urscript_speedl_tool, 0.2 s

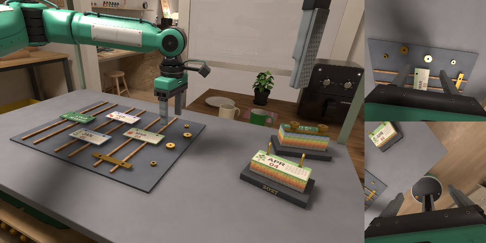R 158 53 179, 0 100 0, 51 0 -86, 110. L -22 270 602, 0 100 0, -46 0 -89, 72. Base. Camera 387, 2 43 90, 100 -4 0

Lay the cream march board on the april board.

speedl(in_tool([0.000, 0.000, 0.000, 0.00, 0.00, 0.00]), a=5) # right
rq_move(0) # right
speedl(in_tool([-0.245, 0.000, 0.109, 0.02, 0.03, -0.11]), a=5) # left
rq_move(88) # left
set_base([0.000, 0.000, 0.00])
